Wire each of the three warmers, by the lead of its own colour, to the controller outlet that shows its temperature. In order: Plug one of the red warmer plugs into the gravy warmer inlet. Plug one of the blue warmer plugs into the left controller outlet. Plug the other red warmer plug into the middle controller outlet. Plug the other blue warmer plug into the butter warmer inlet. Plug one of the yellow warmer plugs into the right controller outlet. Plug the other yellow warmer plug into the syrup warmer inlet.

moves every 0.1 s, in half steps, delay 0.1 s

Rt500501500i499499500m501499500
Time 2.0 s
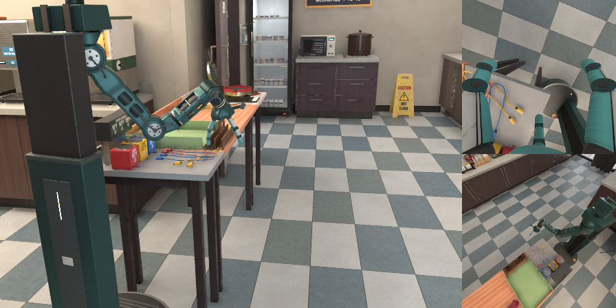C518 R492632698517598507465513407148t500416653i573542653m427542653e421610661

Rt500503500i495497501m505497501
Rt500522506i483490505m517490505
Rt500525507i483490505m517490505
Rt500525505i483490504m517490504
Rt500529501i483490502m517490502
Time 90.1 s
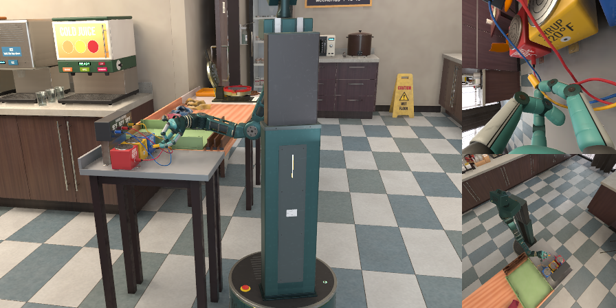C518 R412646734429552452551584515016t500529604i507504649m490506651e526637746

R459482576470556517500
R467484573472552513500
R481480564473544509500
R496480556477534507500
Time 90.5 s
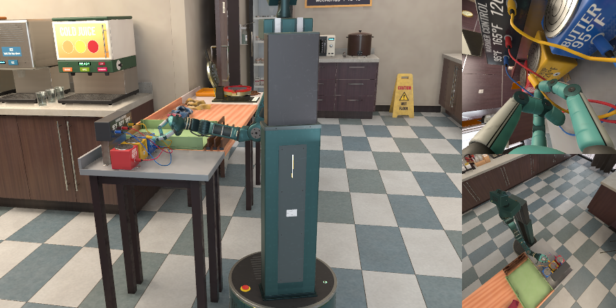C518 R404642749410535474541589479016t500529604i507504649m490506651e527638745

R510480545481524507500
R521486535486520507500
R533506509497516496500
R546532473512510479500
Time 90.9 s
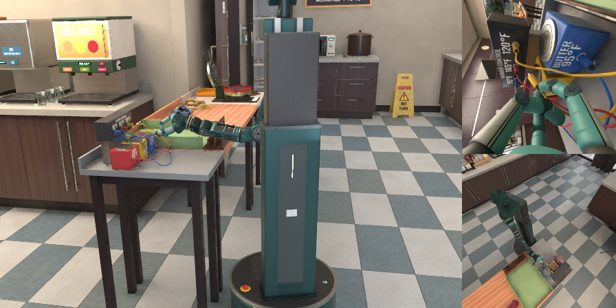C518 R406639758405529486533587462016t500529604i507504649m490506651e532639744

R546550451523506467500
R530552450525506461500
R507550457526510459500
R488546461528516460500
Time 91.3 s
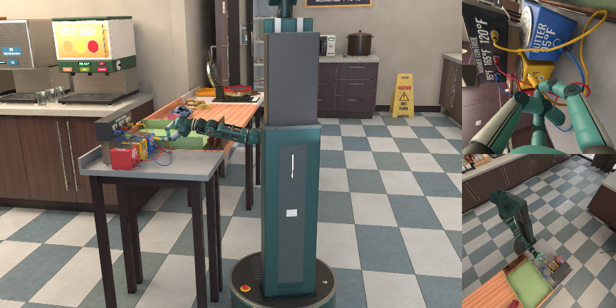C518 R414650748417555499553580474016t500529604i507504649m490506651e537640740

R478540463525518466500
R473532465521516475500
R473524469515514483500
R478516476510510489500
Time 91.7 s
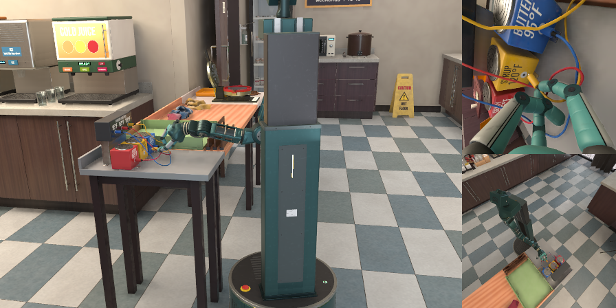C518 R409657742430569517565572479016t500529604i507504649m490506651e526638736

R486508482505506494500
R494504490504502497500
hold
hold
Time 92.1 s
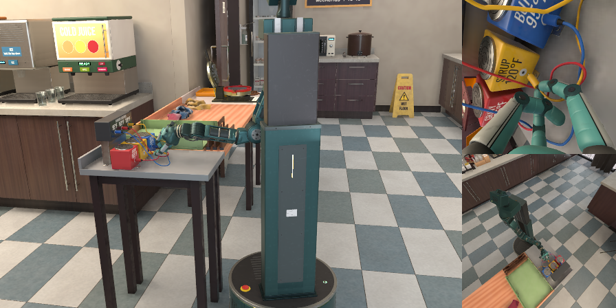C518 R407659739432570522567571479016t500529604i507504649m490506651e523636734

hold
hold
hold
R499502502500494504500
R498502504503486508500
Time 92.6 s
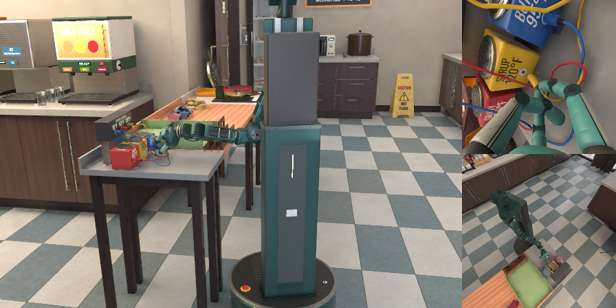C518 R407659739431569520566572480016t500529604i507504649m490506651e523637735

R497504505502482510500
R496502505502484510500
R491502505502490505500
R487500505501496503500
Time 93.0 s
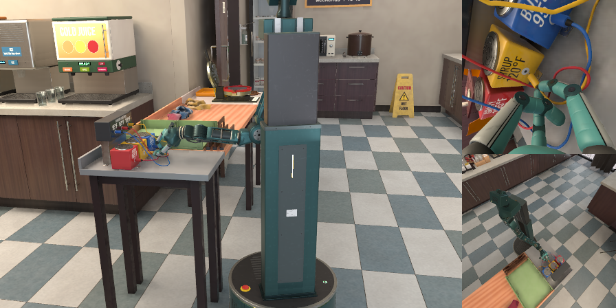C518 R406659740425565514564576488016t500529604i507504649m490506651e526638737

R486498502
R488500501
R490500502
R490500502
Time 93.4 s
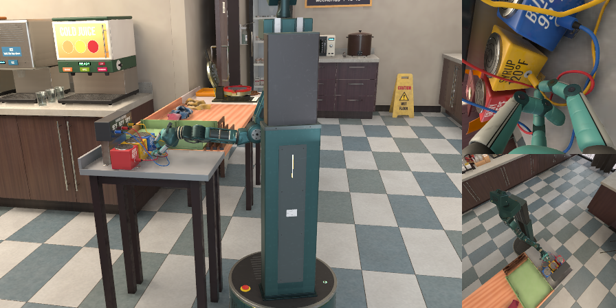C518 R403659741425565514564576488016t500529604i507504649m490506651e524637737

R490498502
R490498502
hold
hold
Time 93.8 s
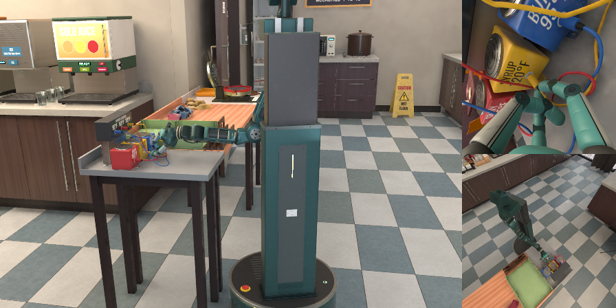C518 R402659741425565514564576488016t500529604i507504649m490506651e522636737

hold
R489500504
R482500505
R477498507
R475498506
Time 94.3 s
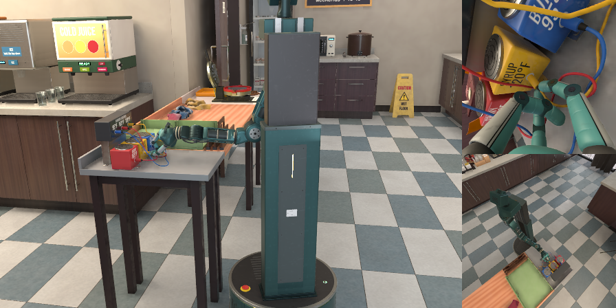C518 R401660741425565514564576488016t500529604i507504648m490506652e521636737

R475496506
R475496506t500500502
Rt500500499
R480496504
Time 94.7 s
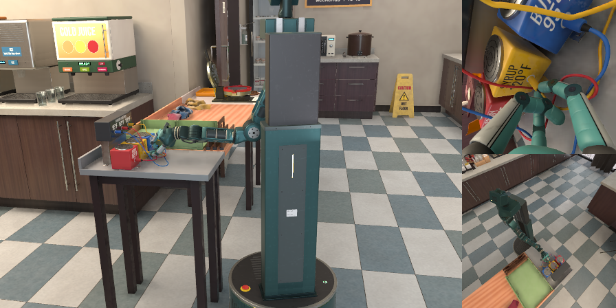C518 R400660741426565514564576488016t500529605i507504647m489506651e519635737

R488496503
R495496502
R502496501t500500501
R507496499
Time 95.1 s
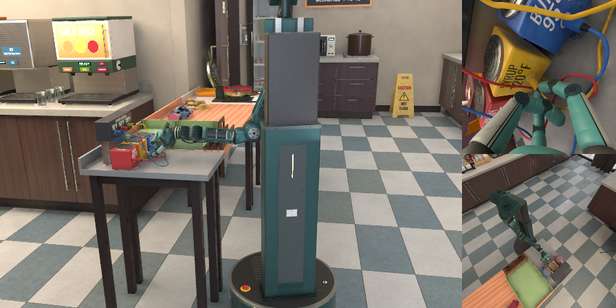C518 R401660741425565514564576488016t500529603i507504648m489506652e521636737

R510496498
R512498499
Rt500500502
hold
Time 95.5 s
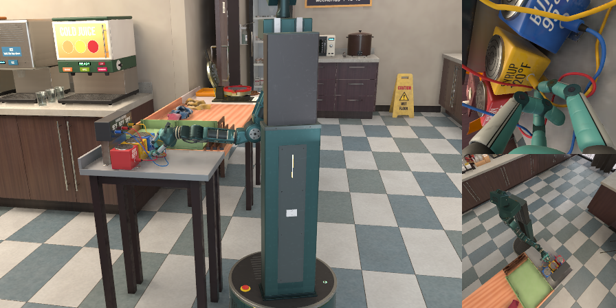C518 R402659741425565514563576488016t500529605i506504648m489506652e522636737

Rt500500499m512493494
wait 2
Ri507504500m493504500
hold
Rt500500501i507504499m493504499
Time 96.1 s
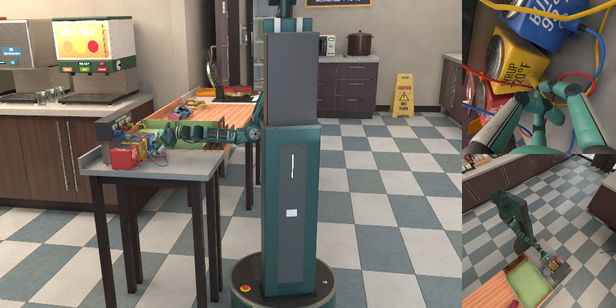C518 R402659741425565514564576488022t500529604i510506648m486508652e522636737

Ri510506502m495503500
Rt500500502i506503503m499501500
Rt500500502i503502503
Ri500500503
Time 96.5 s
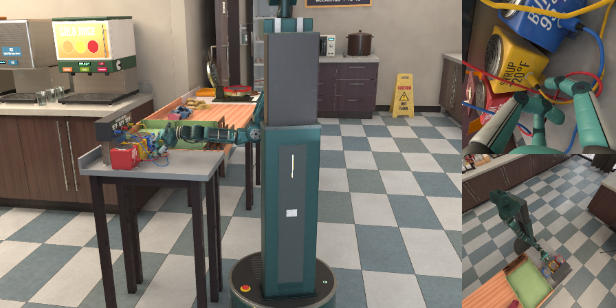C518 R402659741425565514564576488031t500529606i518510651m482510652e523636737

hold
hold
R507488499
R514476498
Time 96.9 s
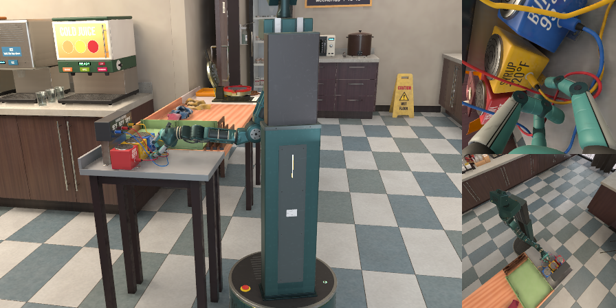C518 R403659741425565514564576488030t500529606i518510652m483510652e523637737

R529458494
R542444491
R556440489
R563446488
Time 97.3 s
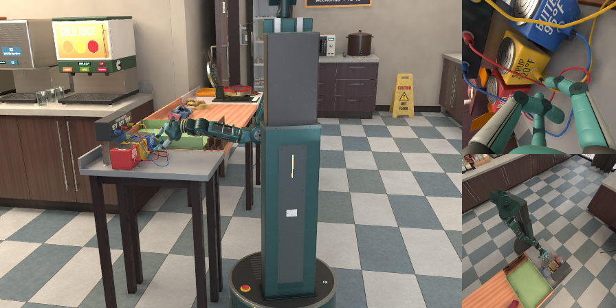C518 R411648739425565514564576488030t500529606i518510652m483510652e529639737

R560458491
R549472490
R534484494
R519494498
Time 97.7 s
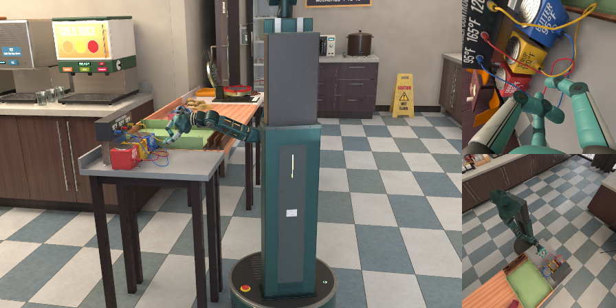C518 R421642737425565514564576488030t500529606i518510652m483510652e537640737

R507498499
hold
hold
hold
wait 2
